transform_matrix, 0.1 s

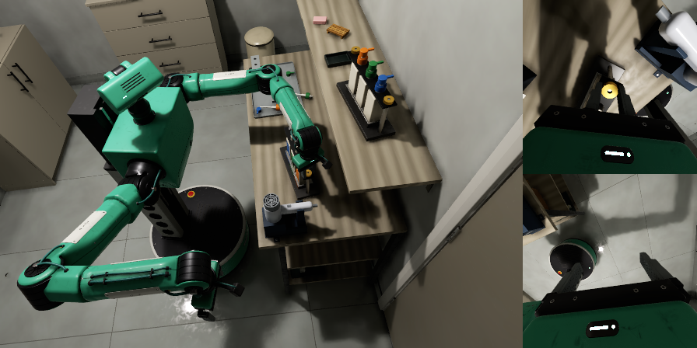R 403 -565 330, 0 0 -100, 0 -100 0, 110. L 639 -40 167, 0 0 -100, -80 -60 0, 29. Base. Camera 650 -773 1250, -15 55 -82, 99 11 -10
right matrix: 1.000 0.000 -0.002 0.403 0.000 -1.000 0.002 -0.565 -0.002 -0.002 -1.000 0.330; gripper: 0.110
left matrix: 0.601 -0.799 0.002 0.639 -0.799 -0.601 -0.002 -0.040 0.003 0.000 -1.000 0.167; gripper: 0.029
base: 0.000 0.000 0.000

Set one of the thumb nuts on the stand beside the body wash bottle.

right matrix: 1.000 0.000 -0.001 0.403 0.000 -1.000 0.001 -0.565 -0.001 -0.001 -1.000 0.330
left matrix: 0.600 -0.800 0.000 0.638 -0.800 -0.600 -0.001 -0.040 0.001 0.000 -1.000 0.165; gripper: 0.001
